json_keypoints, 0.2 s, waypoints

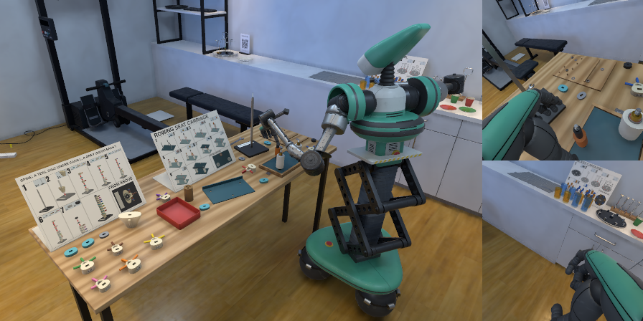R 546 -363 169, 27 22 -94, 64 -77 1, 34, tips 16 13 110, 15 80 110, 6 44 74, -10 40 66, -21 39 60. L 333 410 141, -3 -35 -94, -100 9 0, 96, tips 17 10 123, 20 -105 124, 4 -97 126, -13 -97 123, -28 -87 109. Base. Camera -1176 1095 940, 83 -27 -49, -31 -95 1
{"right": {"points": [514.2, -388.9, 281.4, 529.3, -342.2, 168.7, 563.7, -383.7, 169.0], "thumb": [15.5, 12.9, 109.7], "index": [15.2, 80.0, 110.3], "middle": [6.1, 43.8, 74.5], "ring": [-10.0, 40.0, 65.9], "little": [-21.0, 39.3, 59.6]}, "left": {"points": [336.7, 452.0, 253.4, 275.3, 415.7, 140.9, 390.8, 405.1, 141.0], "thumb": [17.1, 10.4, 123.5], "index": [20.1, -104.9, 124.4], "middle": [4.2, -97.3, 125.7], "ring": [-13.1, -97.5, 123.3], "little": [-27.6, -86.7, 109.1]}, "base": [0.0, 0.0, 0.000]}

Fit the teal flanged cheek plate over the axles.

{"right": {"points": [514.3, -389.0, 281.3, 529.4, -342.2, 168.6, 563.8, -383.8, 168.9], "thumb": [15.6, 13.0, 109.7], "index": [15.2, 79.9, 110.2], "middle": [6.3, 43.7, 74.8], "ring": [-10.0, 40.1, 65.2], "little": [-21.5, 39.3, 58.9]}, "left": {"points": [336.6, 451.7, 253.8, 275.2, 415.4, 141.2, 390.7, 404.8, 141.4], "thumb": [15.2, 11.6, 123.6], "index": [20.7, -105.1, 124.1], "middle": [4.1, -106.2, 125.5], "ring": [-12.1, -106.5, 121.3], "little": [-27.6, -103.7, 103.1]}}
